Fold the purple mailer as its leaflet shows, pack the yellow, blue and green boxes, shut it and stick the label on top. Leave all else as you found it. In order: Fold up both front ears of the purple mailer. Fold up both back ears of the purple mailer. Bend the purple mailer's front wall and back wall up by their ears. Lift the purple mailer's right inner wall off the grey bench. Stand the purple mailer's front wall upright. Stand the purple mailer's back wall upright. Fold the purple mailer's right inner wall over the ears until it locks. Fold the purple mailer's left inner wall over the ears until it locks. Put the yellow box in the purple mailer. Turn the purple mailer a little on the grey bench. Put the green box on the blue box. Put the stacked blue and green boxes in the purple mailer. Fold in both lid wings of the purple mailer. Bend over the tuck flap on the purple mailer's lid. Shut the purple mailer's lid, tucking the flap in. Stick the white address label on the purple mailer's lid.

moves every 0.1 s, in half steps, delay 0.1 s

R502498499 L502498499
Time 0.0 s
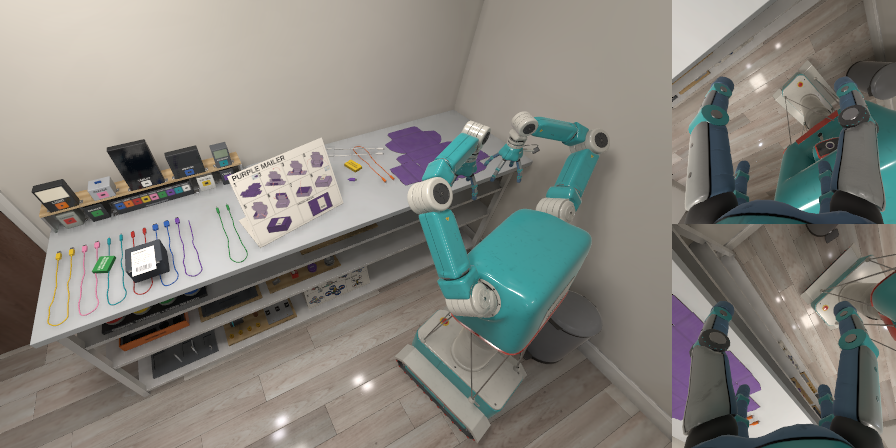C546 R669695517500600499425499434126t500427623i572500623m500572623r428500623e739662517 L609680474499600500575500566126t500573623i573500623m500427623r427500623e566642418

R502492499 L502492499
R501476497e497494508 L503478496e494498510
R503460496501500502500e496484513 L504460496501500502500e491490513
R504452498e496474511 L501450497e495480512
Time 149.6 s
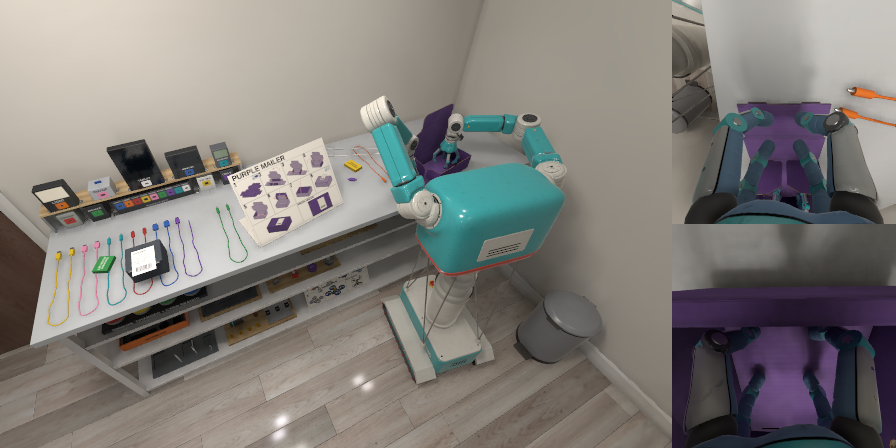C546 R635735589500600500488499401070t500458623i542500622m500542622r459500622e704673566 L578721536513599511401512511036t500525623i524500623m500476623r476500623e534621491

Rm500500502
Ri499500502
hold
Rr499500501 L499498503
hold
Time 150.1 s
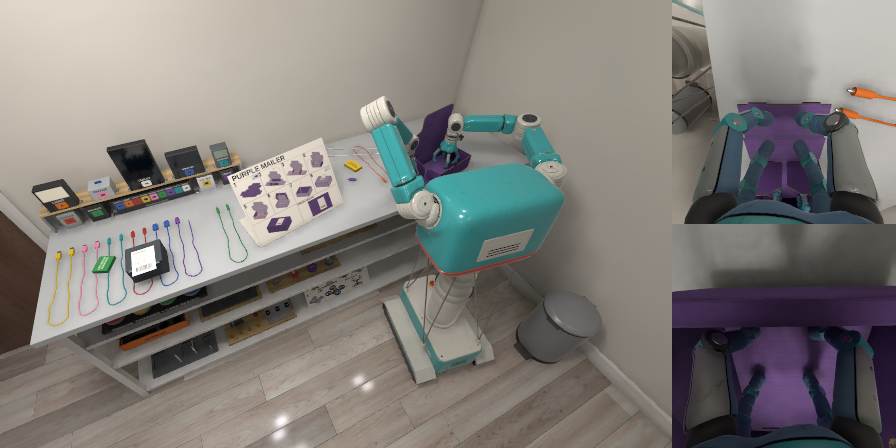C546 R635735589500600499488499401070t500458623i542500623m500541623r459500623e704673566 L578721537513598511401512511037t500525623i525500623m500475623r475500623e534621491

Ri499500501m500501501
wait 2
L502516504e498512514
Rr498500501 L503536505e496526527
Ri498500501 L503546505e494532532
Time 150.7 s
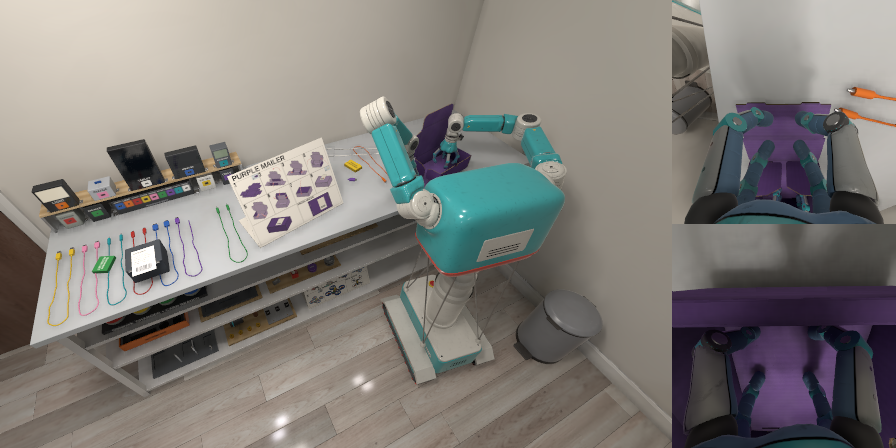C546 R635735589500600499488499401070t500458623i542500623m500541623r459500623e704673566 L578723537513598511401512511037t500525623i525500623m500475623r475500623e533622493

L503548505e497534533
L503538505e500528527
L505522506e500520518
L509508509e500514513
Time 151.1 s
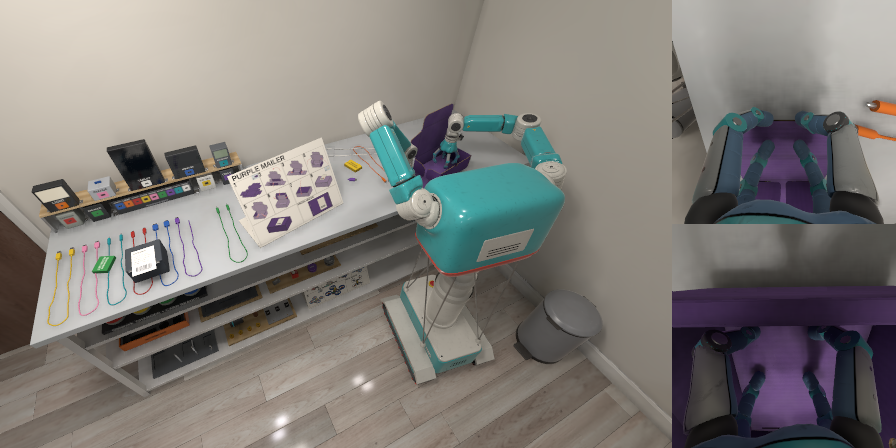C546 R635735589500600499488499401070t500458623i542500623m500541623r459500623e704673566 L578733538513599511401512511037t500525623i525500623m500475623r475500623e533629499

L511502508e501512511
Rm500502501 L508502507e499510507
hold
Rr497500501 L504502504
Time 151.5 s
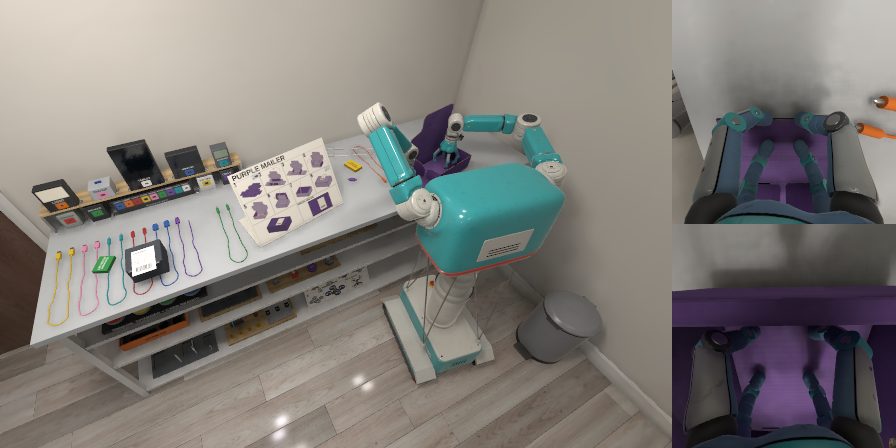C546 R635735589500600499488499401070t500458623i542500623m500541623r459500623e704673566 L580734539513599511401511511036t500525623i526500623m500475623r475500623e532631501

hold
hold
L504500504505500493500t500501501
L504498503509500487500e475508490
L504496503512500483500i498500501e461514484
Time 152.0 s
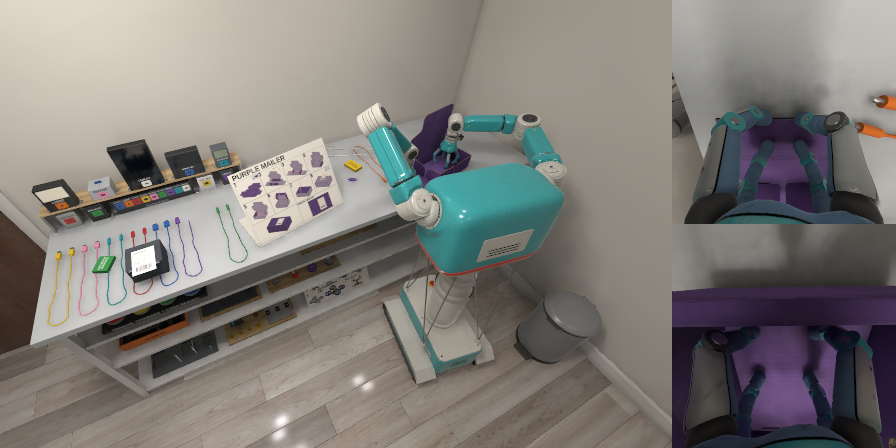C546 R635734589500600499488499401070t500458623i542500623m500541623r459500623e704673566 L580734539514598512401513512036t500525623i526500623m500475623r475500623e531631501

L504494503515500481500e453518479
L504490503517500480500i497500500e450520476
L504486503514500479500i496500499
Rr496500500 L504480504514498479500i495500499
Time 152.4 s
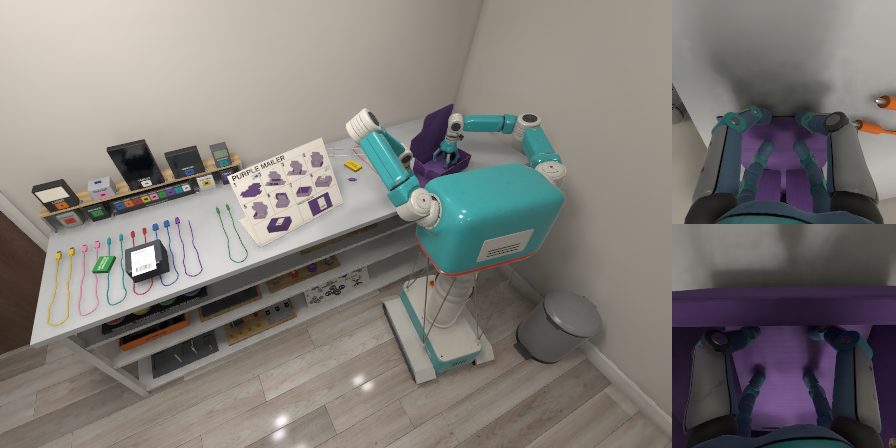C546 R635734589500600499488499401070t500458623i542500623m500541623r459500623e704673566 L580732539526594521404523514038t500526624i528500624m500475623r475500623e522635496

L505474506515498481500i494500498e465510471
L509470509516500483500t500498499i492500498e460518471
Rm500503501 L513468513515500481500
Ri497500501 L518466518515500481500i491500498
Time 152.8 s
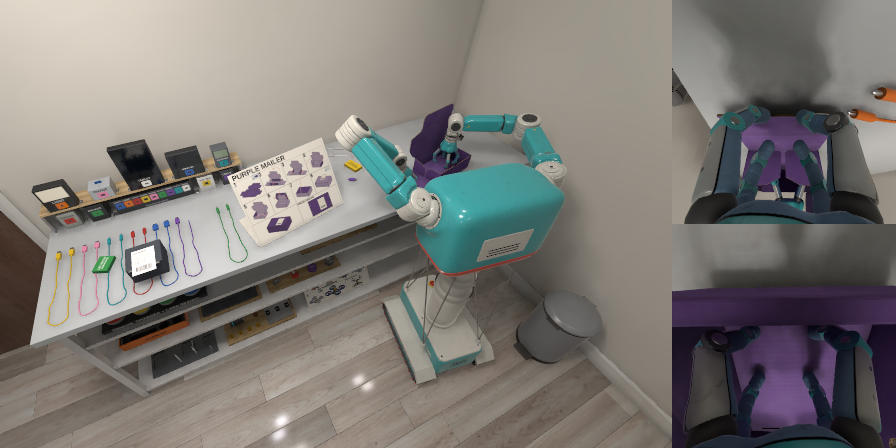C546 R635735589500600499488499401070t500458623i542500623m500541623r458500623e704673566 L580728539537588530407534516038t500527624i529500624m500475623r475500623e513637489

L521466519514500484500t500497499
L518472518510500488500i490500497
Rr499500501 L516474519507500492500i489500497
L507472510
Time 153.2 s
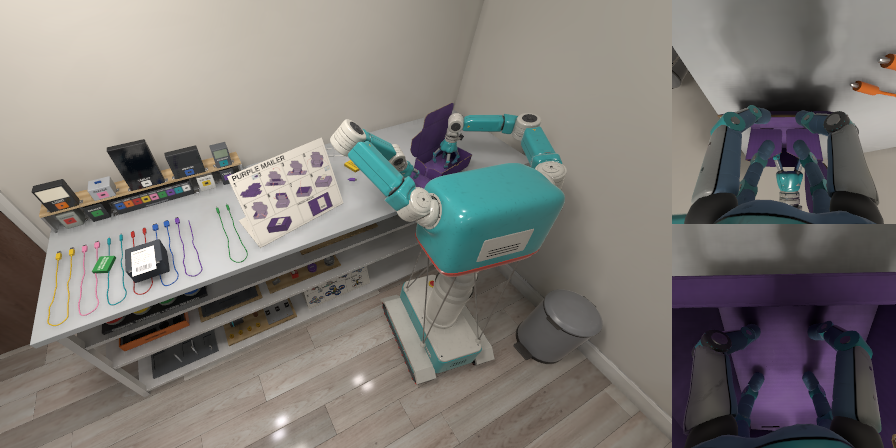C546 R635735589500600499488500401069t500458623i542500623m500541623r457500623e704673566 L583721541546581537411542519037t500526623i528500624m500475623r475500623e510638486

Rm500504501 L492474497i497500499
L476492483i504500501
Rr500500501 L469514475t500501500i506500502
Ri497500500 L472532476
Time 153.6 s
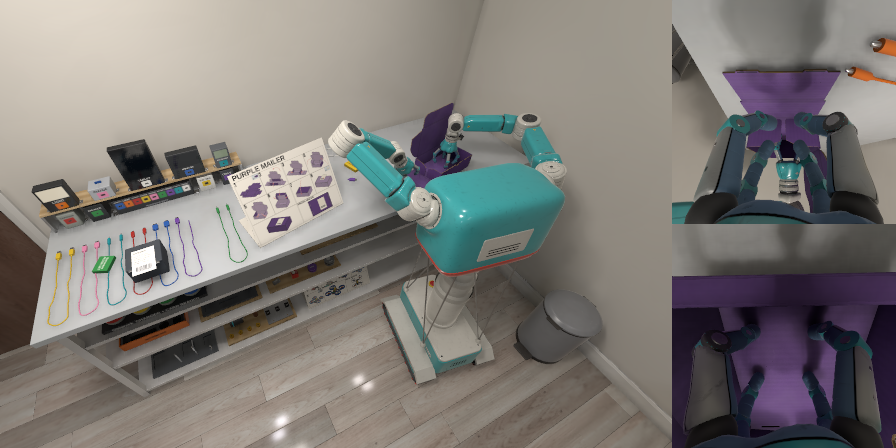C546 R635734589500600500488500401069t500458623i542500623m500541623r457500623e704673566 L581717540547579539412543520035t500524623i520500621m500475623r475500623e507638481

Rm500505501 L478542484498500501500e489516501
L487548491496500502500
Rr501500500 L496544497497500504500
L500528500497500504500
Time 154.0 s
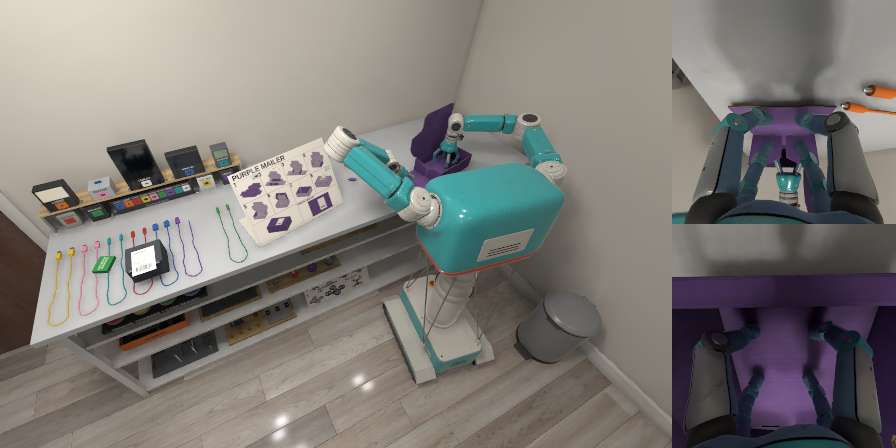C546 R635735589500600500489499401070t500458623i542500623m500541623r457500623e704673566 L577726536547580538412543520036t500525623i524500623m500475623r475500623e504642481

L499510503
hold
Rm500506501r502500501 L500500500
hold
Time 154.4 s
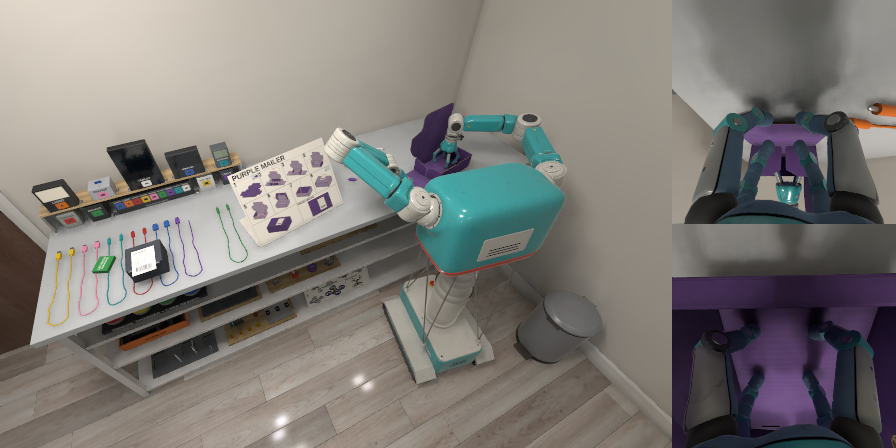C546 R635735589500600499488499401070t500458623i542500623m500541623r457500623e704673566 L576730536546581537411542519036t500525623i525500623m500475623r475500623e504644483

hold
R501524497r503500501 L504502504495500507500
R501528497i496500501 L509504509488500513500
L515506512488500515500
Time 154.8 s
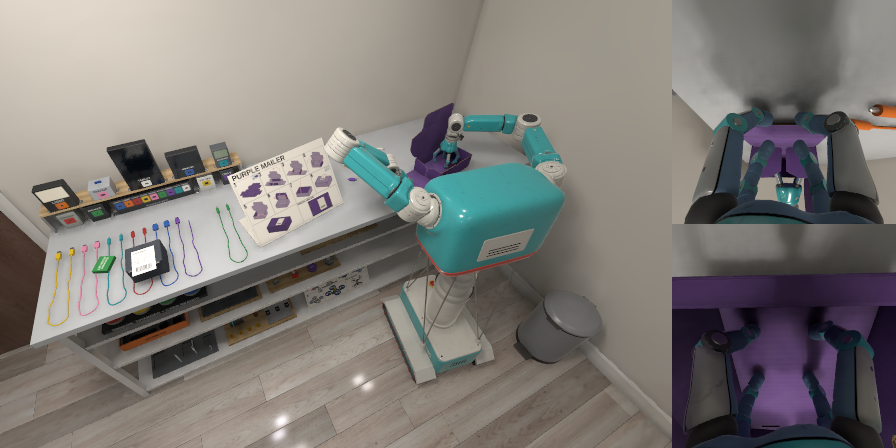C546 R635735589499600500489500401070t500458623i542500623m500541623r457500623e704673566 L577731536544582536410540519036t500525623i525500623m500475623r475500623e506644485

R501530497r503500500 L515506512488498515500
L513504513
Rm500506502 L510500511
L505494506501500497500
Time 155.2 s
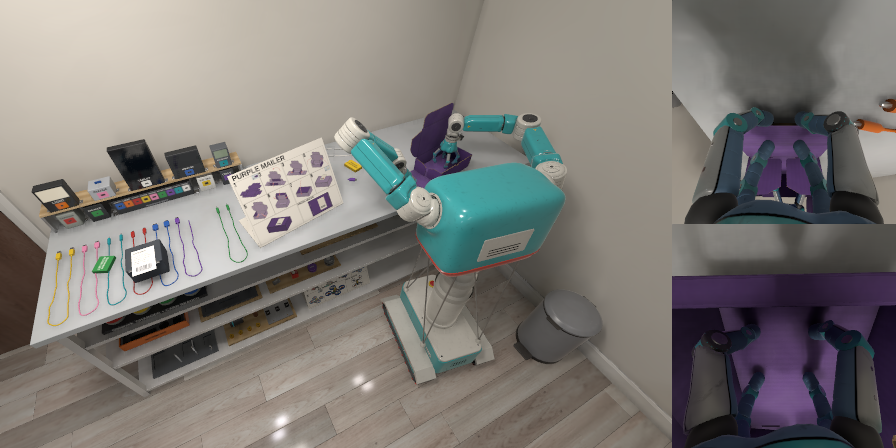C546 R635735589499600500489499401070t500458623i543500623m500541623r457500623e704673566 L580732538536589529407533515036t500525623i525500623m500475623r475500623e513640492

L503488505505500493500
Ri495500502r504500501 L503482505507500492500t500500501e490496485
Rm500507502 L505478506507500492500e492494484
L509472509508500489500e489496483
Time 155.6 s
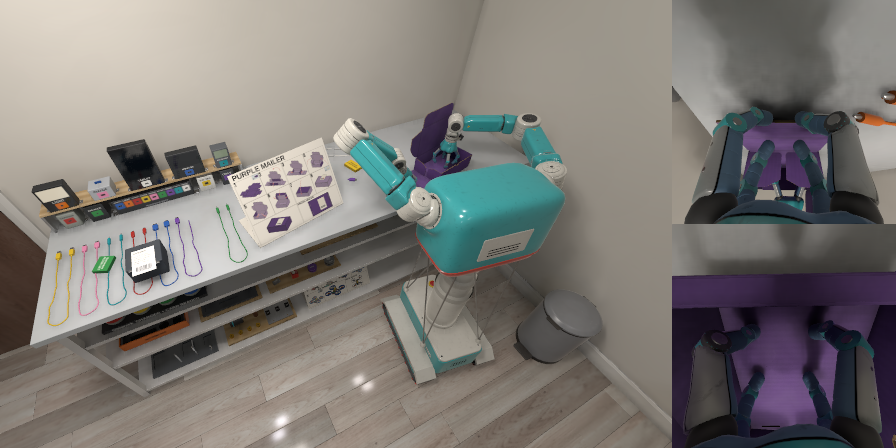C546 R635735589500600499489499401070t500458623i543500623m500541623r457500623e704673566 L581730539539586532408536516037t500525623i525500623m500475623r475500623e512640491

Ri494500501 L513468513510500488500
Rr504500500 L518466518510502488500
Rm500507501 L522468522508502489500
L522472522505500493500
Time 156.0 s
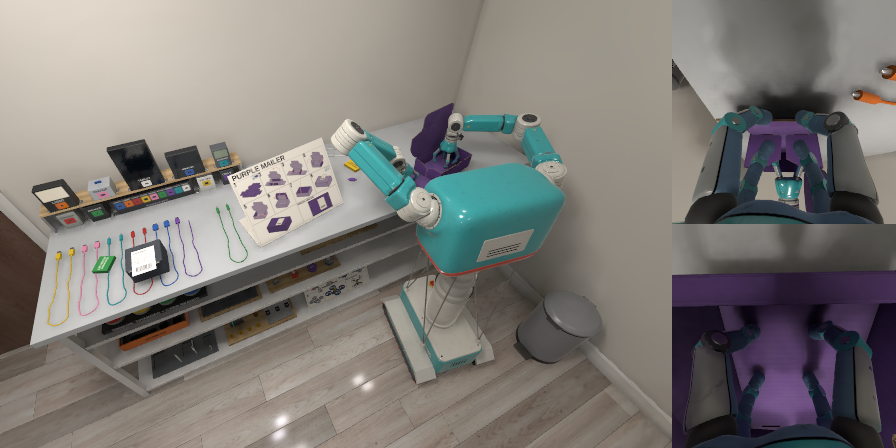C546 R635734589500600500489500401070t500458623i543500624m500541623r458500623e704673566 L582724540545581537411541518037t500526624i526500623m500475623r475500623e510639487

L514478515503500496500t500498499i499500500
Rr505500500 L494478496t500499499
L477480485
Ri493500500 L468502476
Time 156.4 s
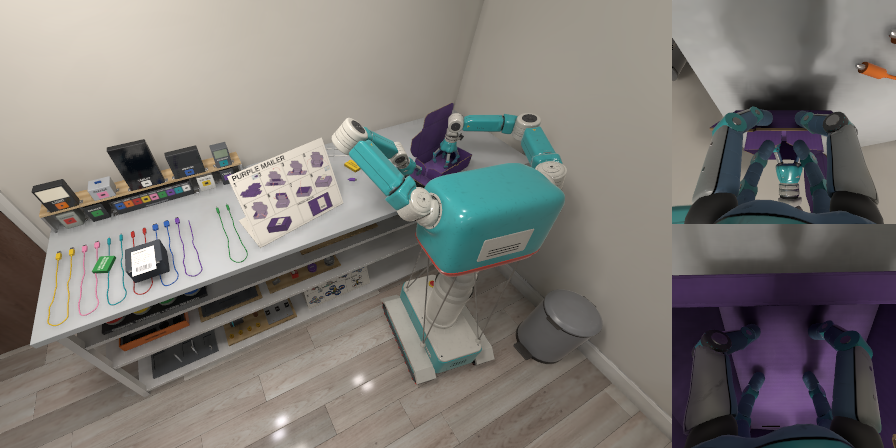C546 R635734589500600499489499401070t500458623i543500623m500541623r458500623e703673566 L585718542548579539412543520036t500525623i526500623m500475623r475500623e510637486

Rm500508501 L466526472
L475542481498500501500e486518494
L487546491497500504500
L496542497496500504500
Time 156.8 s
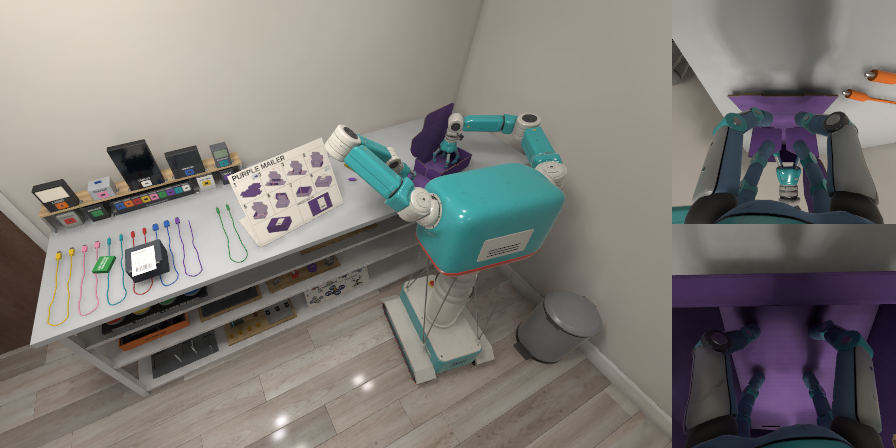C546 R635735589500600499488499401070t500458623i543500623m500541623r458500623e704673566 L578723537547579539412543519036t500525623i525500623m500475623r475500623e505640480

L498532501
L499518503
Ri492500500
Rr506500500
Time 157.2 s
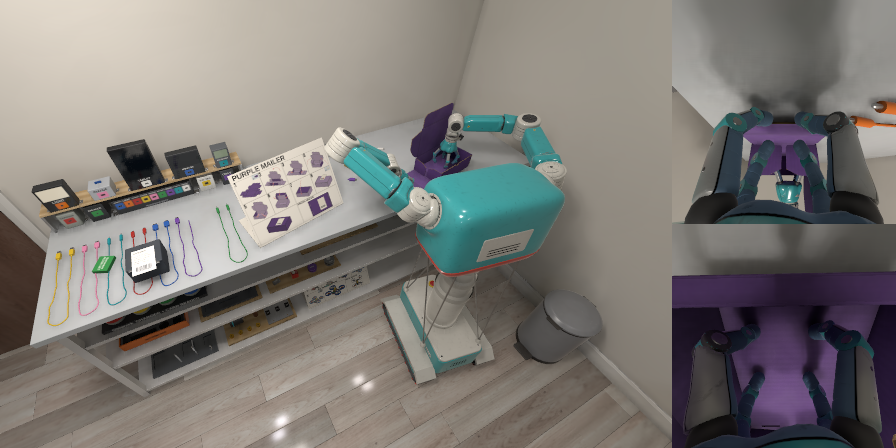C546 R635735589500600499489499401070t500458623i543500623m500542623r458500623e704673566 L577730537546581537411542519036t500525623i525500623m500475623r475500623e505645484

hold
L501500502499500503500
Ri491500501 L504504504495500507500
L509506509488500513500
L511506512486500516500
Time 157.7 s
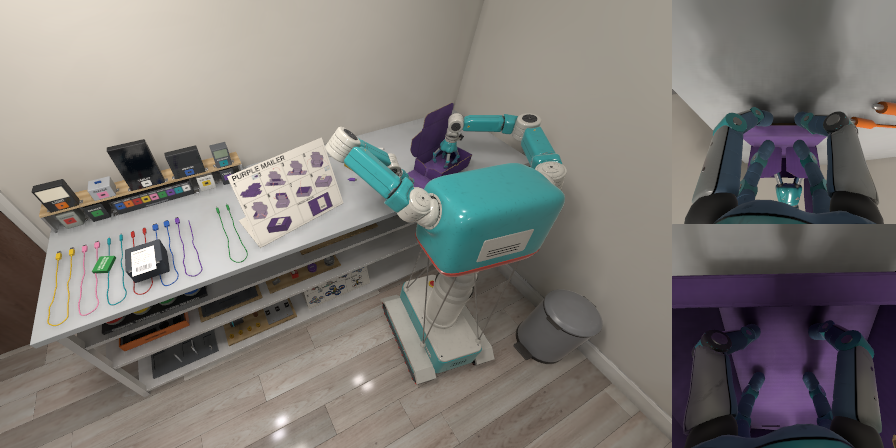C546 R635735589500600499489499401070t500458623i543500623m500542623r458500623e704673566 L578731537544582536410540518036t500525623i525500623m500475623r475500623e506644486

L513508512488500515500
L511504512493500508500
L511498512e519492515
Ri490500500 L506492508503500496500t500501501
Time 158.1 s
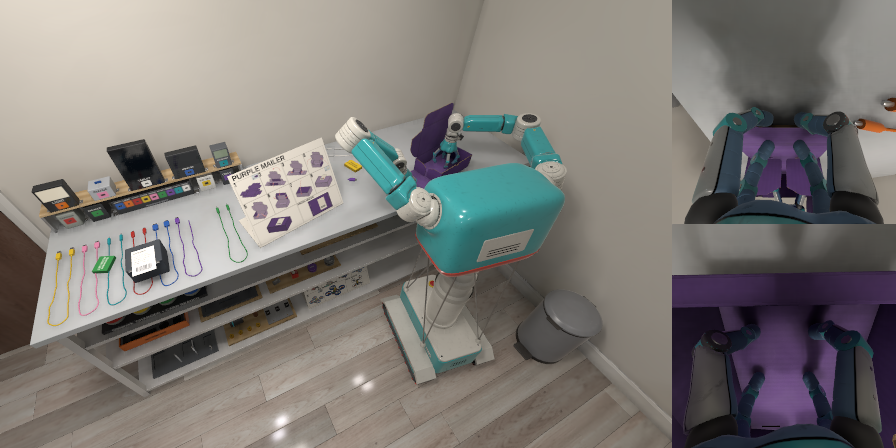C546 R635735589500600499488499401070t500458623i543500623m500542623r458500623e704673566 L580732539535589529407532515035t500524623i525500623m500475623r475500623e514640493

L505486506505500493500t500501501
Rm500509501 L505480506506500490500
Rr507500500 L505476506508500489500
L509470509510500488500
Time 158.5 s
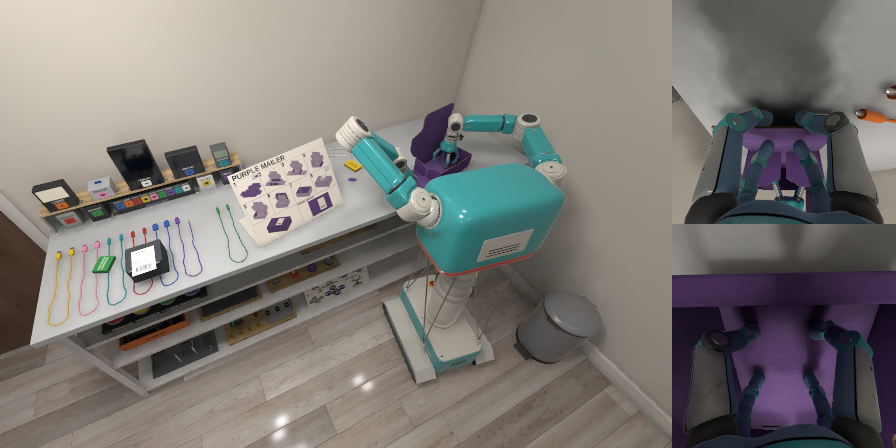C546 R635735589500600499488499401070t500458623i543500623m500542623r458500623e704673566 L581730540539587532408536516037t500526624i525500623m500475623r475500623e514639491

L512470514510500488500
L515478517510500488500t500499499
Ri489500500 L518490518508500489500
L517506516508500489500
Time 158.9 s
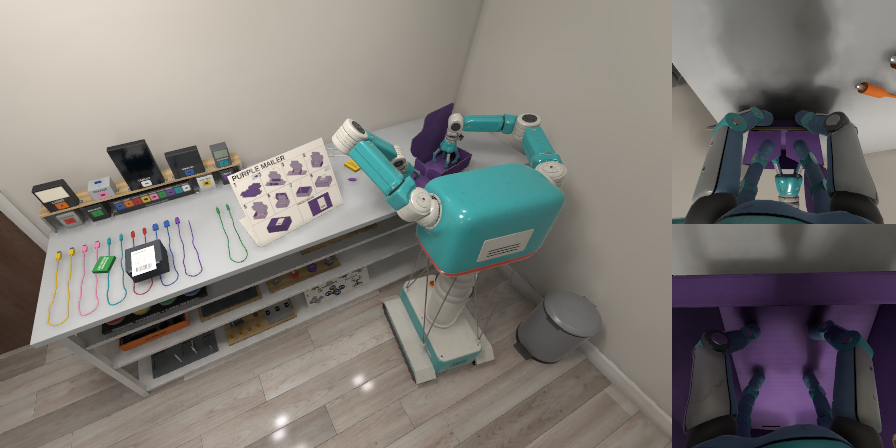C546 R635735589500600499488499401070t500458623i543500623m500542623r458500623e704673566 L584724542546580538411542519037t500526624i525500623m500475623r475500623e511640489

L516518514509500491500
L517522516507500492500
L518518518505500493500
L518504518
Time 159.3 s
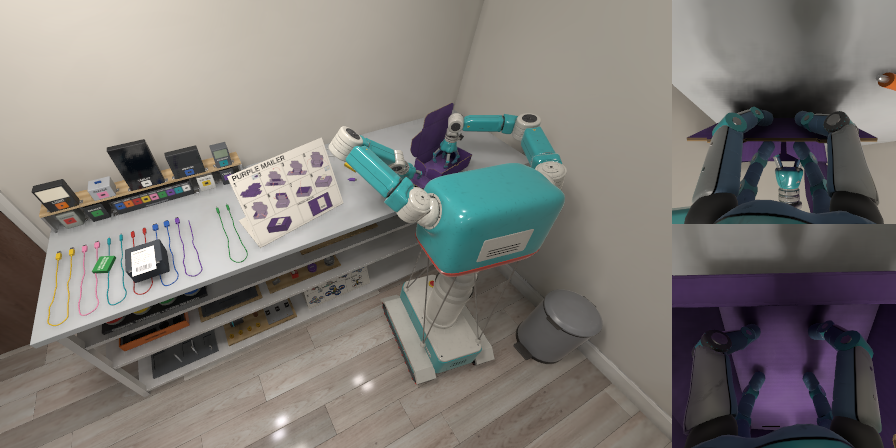C546 R635735589500600499488499401070t500458623i543500623m500542623r458500623e704673566 L588727545552574542415547522037t500525623i525500623m500475623r475500623e508649492

L516490514499500503500t500499500
L516478514493500508500
Ri488500500 L515470517488500513500
Rr506500500 L520460521488500515500e567424513
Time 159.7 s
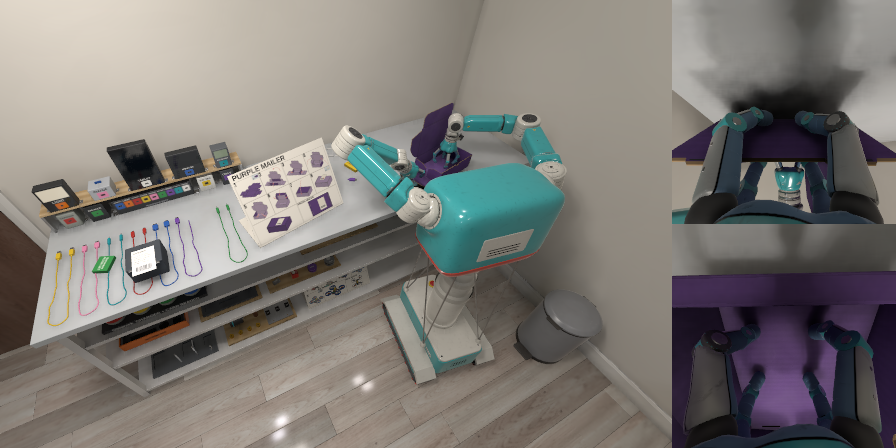C546 R635735589500600499488499401070t500458623i543500623m500542623r459500623e704673566 L592726548551575542414546521037t500525623i525500623m500475623r475500623e512647495

L523456524488500515500t500499500e551454512
L529458526486500516500e539480519
Rr505500500 L532460528486500516500e539492525
L537464533487502518500e549494531
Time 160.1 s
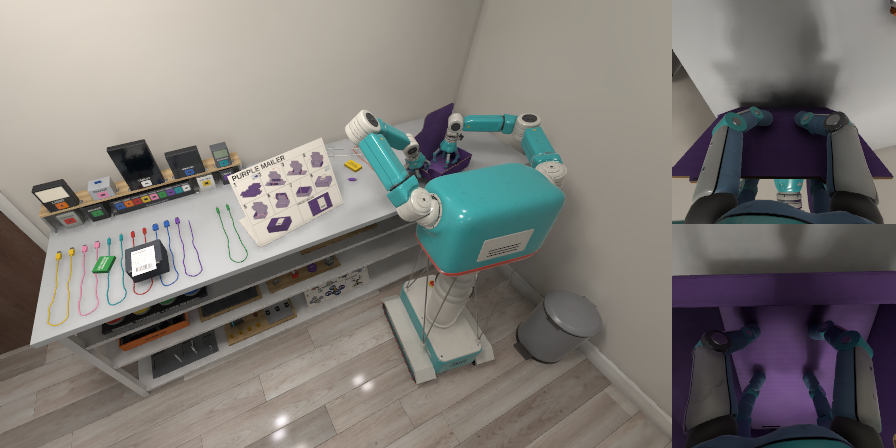C546 R635735589500600499488500401070t500458623i542500623m500542623r459500623e704673566 L596717552541584534409538517036t500525623i526500623m500475623r475500623e523636499

L540470536485502519500t500499500
L543474536486500516500
Ri487500499r504500500 L540478536487500513500
L532474528491500509500
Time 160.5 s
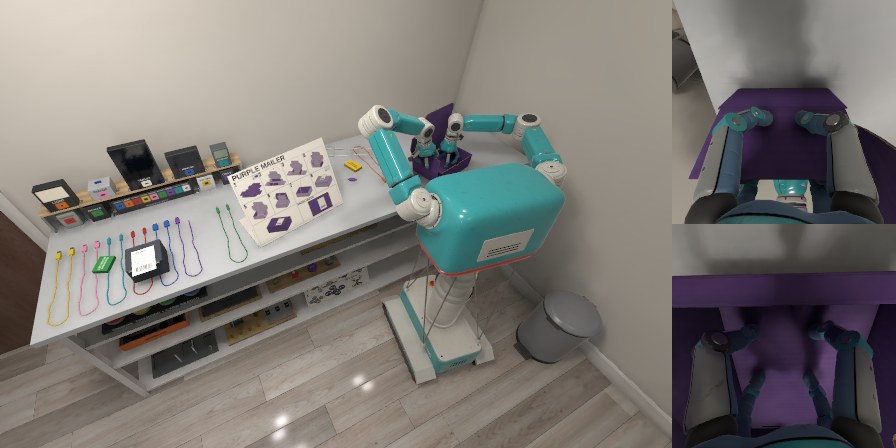C546 R635735589500600499488499401070t500458623i542500623m500542623r459500623e704673566 L605711559530592524405527514037t500525623i526500623m500475623r475500623e535635506

Rm500509502 L521468519496500506500
L503460505502500499500e505482488
R503530496 L487454493504500494500i499500500e478478475
Ri492500500 L469452478509500491500
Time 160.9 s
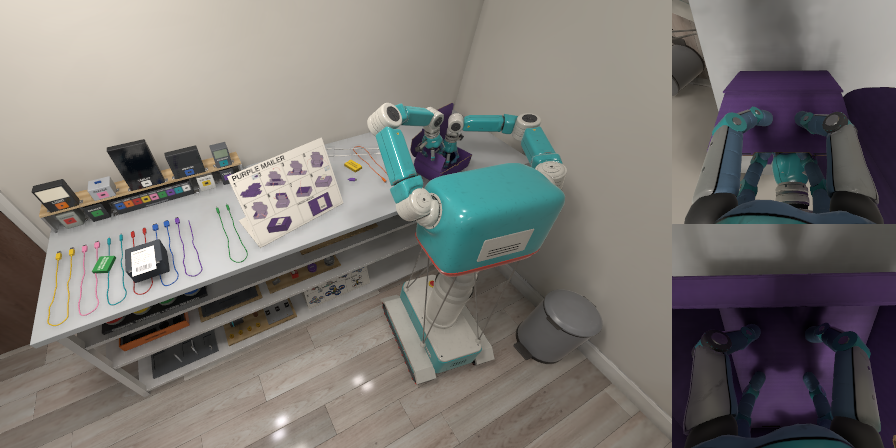C546 R635735589499600499488499401070t500458623i538500623m500542623r459500623e704673566 L610704563526594521404523513036t500525623i525500623m500475623r475500623e541634508

Ri493500501r503500501 L453462465510500488500
Ri495500501 L438490448508500489500
Ri496500501 L425518440506500490500e415502433
L418534436507500492500t500501500e416510426
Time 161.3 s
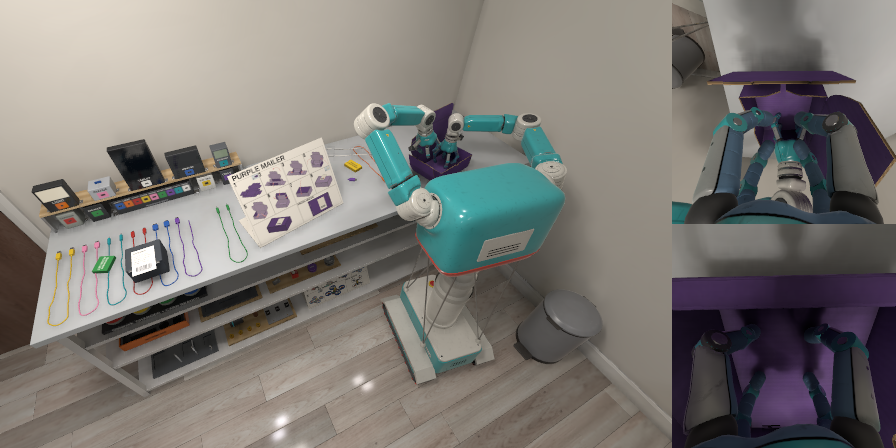C546 R635735589499600499488499401070t500458623i537500623m500542623r459500623e704673566 L600697555533591527406530515036t500525623i525500623m500475623r475500623e527631497

Ri498500501 L420536435505500493500e419520424
Rr502500500 L439530450502500495500e438520439
Ri499500501 L460520469503500496500i501500500
Ri500500501 L482510487
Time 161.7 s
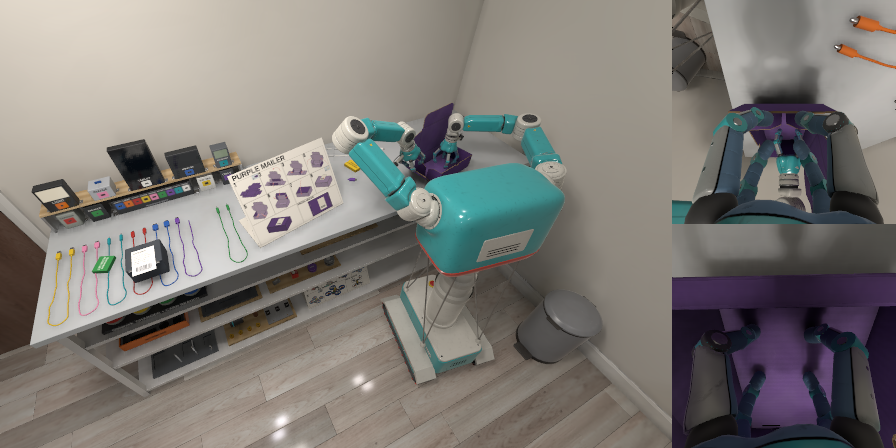C546 R635735589499600499488499401070t500458623i537500623m500542623r459500623e704673566 L583704541538587531408535516037t500525623i525500623m500475623r475500623e510634482

Ri501500501r501500500 L494504496
Ri502500501
Ri503500501m500510501
Ri504500501
Ri505500501
Ri506500502r500500501 L499500503
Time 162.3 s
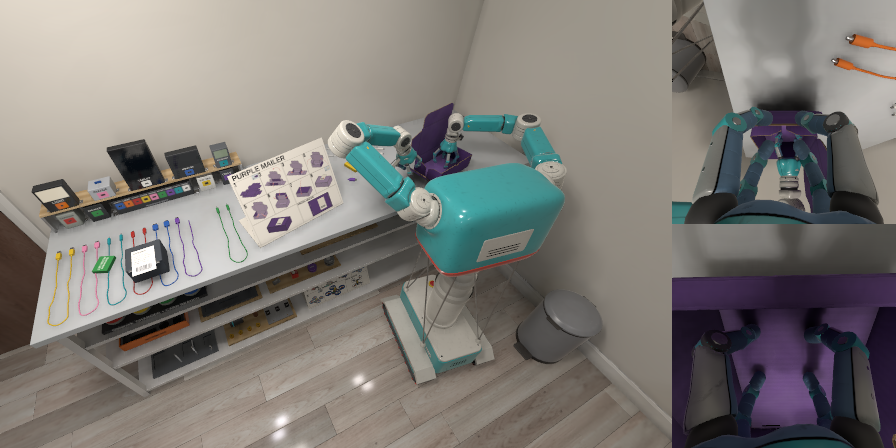C546 R635735589499600499488499401070t500458623i537500622m500542623r459500623e704673566 L581705539538587532408535516037t500525623i526500623m500475623r475500623e508635479

Ri507500502 L497500504
hold
Ri508500502
Ri509500502r499500501
Ri510500502
R503522496t500492500i520500501m500518501r490500501 Lt500506500i506500500m500493500r493500500
R503508496t500484500i532500499m500529498r479500500
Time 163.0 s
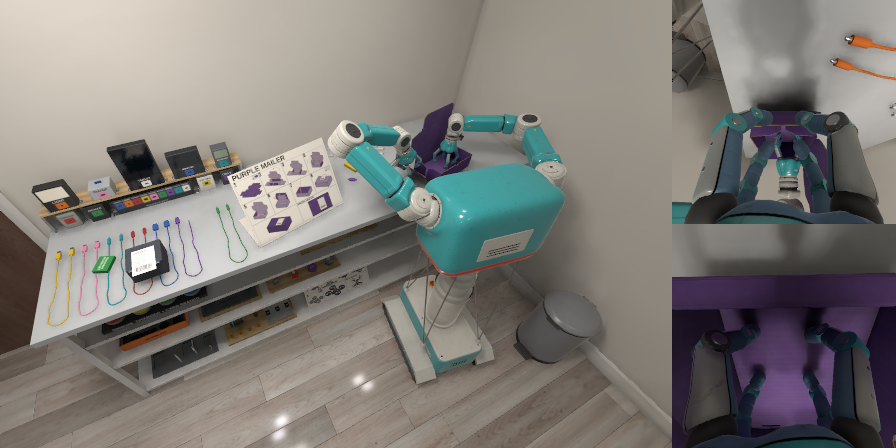C546 R635735589499600499488499401070t500458623i537500622m500542623r459500623e704673566 L581706540538587532408535516037t500525623i526500623m500475623r475500623e508636479

R503488496t500482500i538500497m500535496r472500499 L501498502
R504462498500500500500i534500494m500530494r474500497
R506430499i508500498m500502499r488500498e507458496 L495508494503500496500
R512412496502500499500i492500501m500489502r501500500 L485530483508498489500
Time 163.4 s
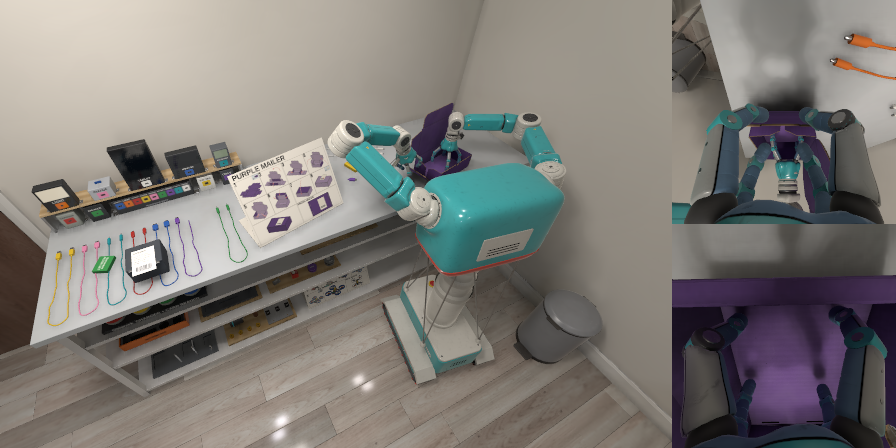C546 R635731589500600499489498401119t500441623i571500621m500573621r436500623e704671566 L581706540538587531408535516049t500531623i531500623m500469623r469500623e508636479

R524416503504498496500i486500503m500485503r507500501 L486552482512498485500
R542442517509498491500 L495568491514500484500
R548480527509500491500 L504562500511500486500e491530518
R541514528 L506538499
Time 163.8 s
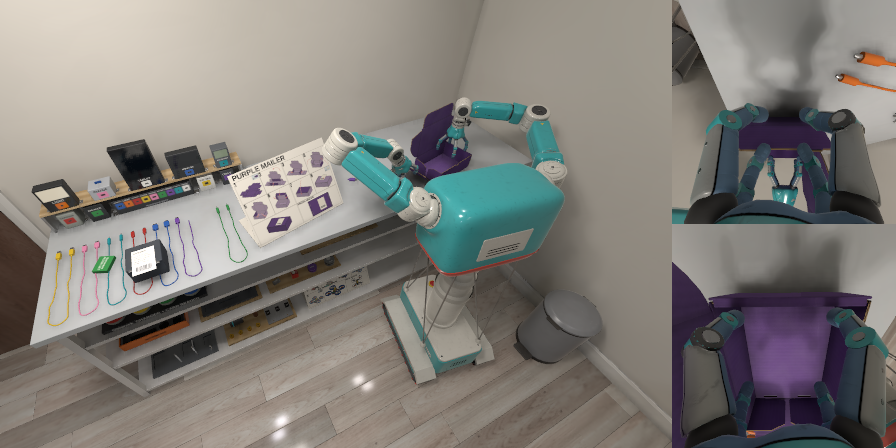C546 R641715590503600502489503401110t500439623i563500622m500562623r437500623e708662564 L579716538546580539411543519049t500531623i531500623m500468623r469500623e503642477

R527544518501500497500 L504516498503500496500
R512564505
R499568498
R495558494
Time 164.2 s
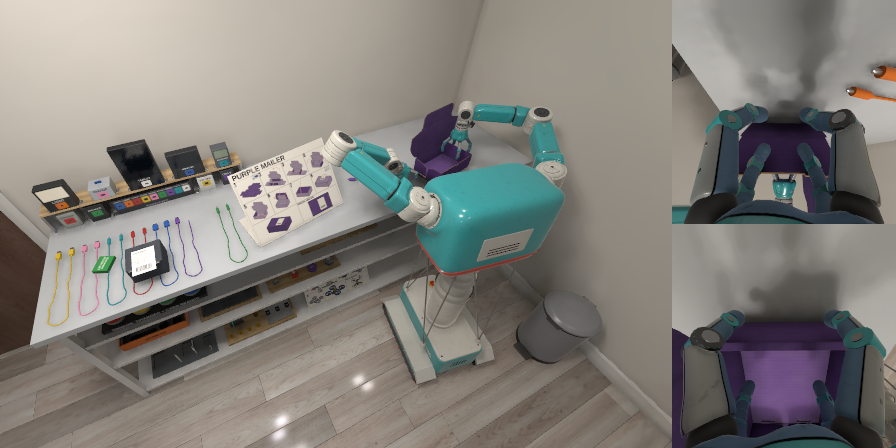C546 R647724595506600504489505401109t500439623i561500623m500561623r439500623e711666564 L580722538550577540413546520050t500531623i531500623m500468623r469500623e502645480

R494544492
R495534494
R497526495
R500522496
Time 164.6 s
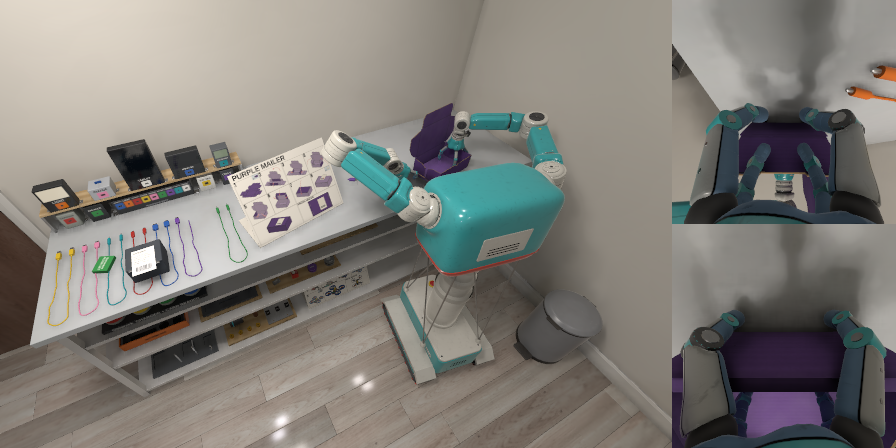C546 R646734594506600504490505401109t500439623i561500623m500561623r439500623e710671565 L580722538550577541413546520050t500531623i531500623m500468623r469500623e502645480

R500526496
Rt500501500i499500501
Rm500499502r501500501
hold
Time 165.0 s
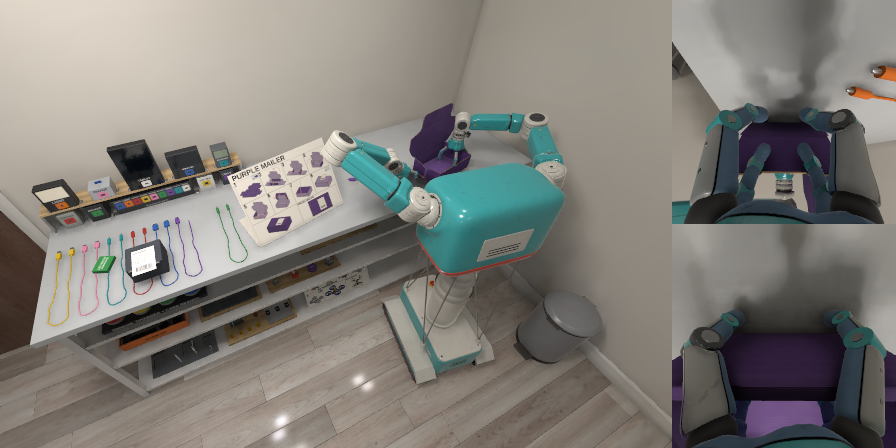C546 R646734594504600503489504401109t500439623i561500623m500561622r439500623e711672565 L580722538550577541413546520050t500531623i531500623m500468623r469500623e502645480

Ri498500500
R498516496
R498504496m500499502
R495496494 L502500504
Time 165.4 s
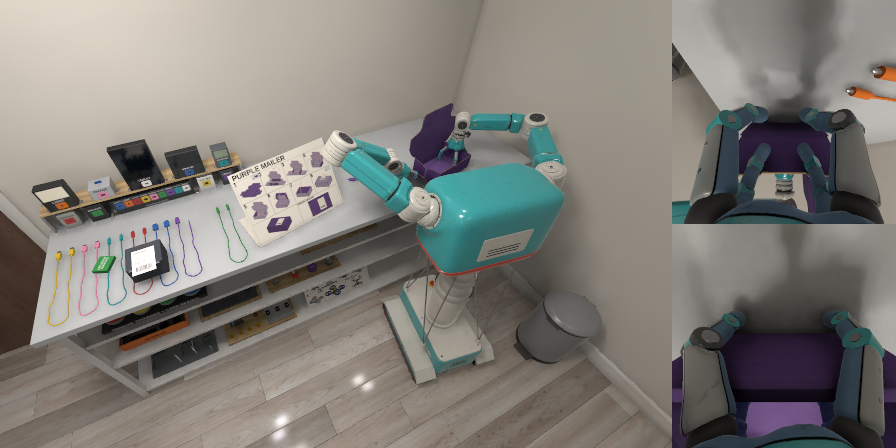C546 R646734594503600502489503401108t500440623i560500623m500561623r439500623e711672565 L580722538550577541413546520050t500531623i531500623m500468623r469500623e502645480

R490490489 L507500505
R488494490 L516506514
R492504493 L530512528501502502500
R495516494m500500499 L540506534
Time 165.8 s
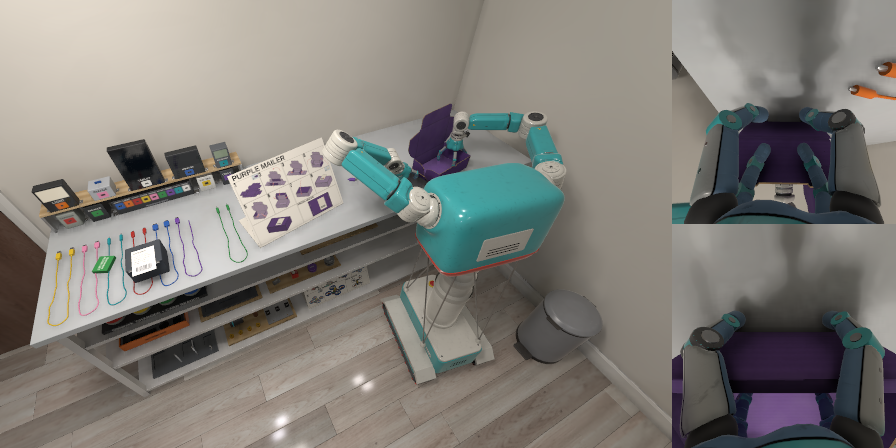C546 R644733593505600504490504401107t500440623i560500623m500560624r440500624e709671565 L581723540550577540413546520049t500531623i531500623m500468623r469500623e503645483

R497526495t500499500i501500500 L542490535
R497530495500502500500 L539478532499500503500
R498530496r499500500 L536472531496500504500
L533474530496500504500e543472528
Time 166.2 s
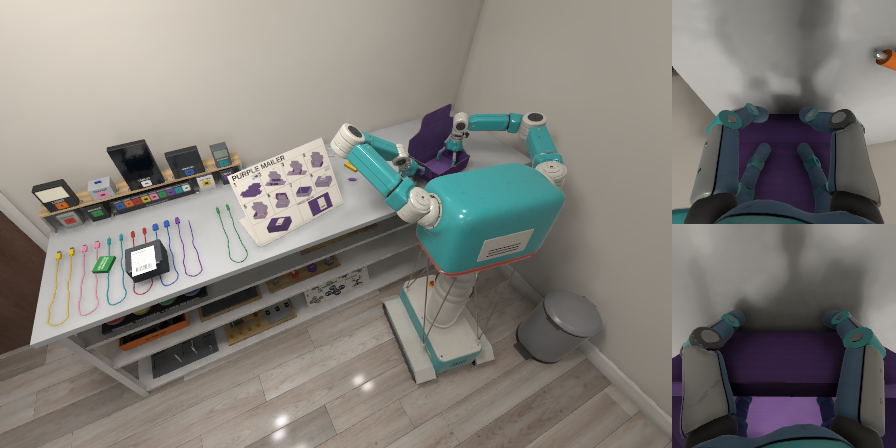C546 R644734592504600504489504401108t500439623i561500623m500561623r440500623e709672565 L590721547549577540413544521049t500531623i531500623m500468623r469500623e511645493

L532478528496500504500
Ri498500501r498500500 L531484527496500504500
Rt500501500 L529490526497500504500
L526496525497500504500
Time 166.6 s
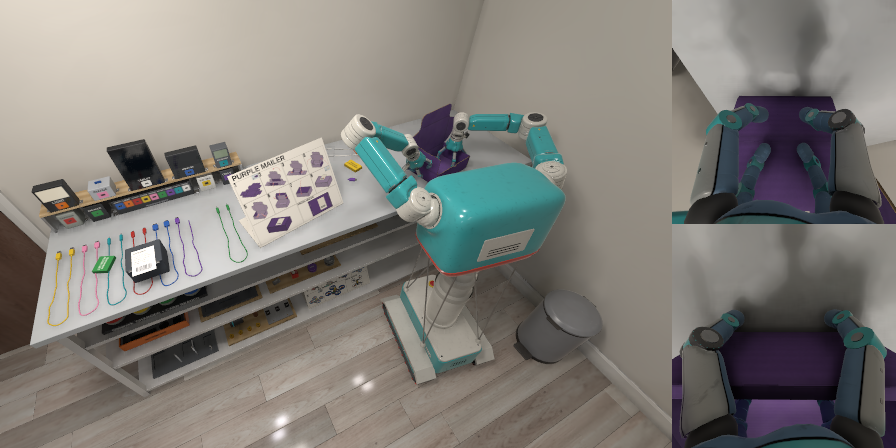C546 R644734592503600503489503401109t500439623i562500623m500561622r440500623e709672565 L598717553546581537411542519049t500531623i531500623m500469623r469500623e519640499

L525498523496500504500m500499501r498500501
Ri497500501r497500500 L526502525496500506500
L524510521495500507500m500495502r494500502
Rm500500502 L520516517493500508500r493500502
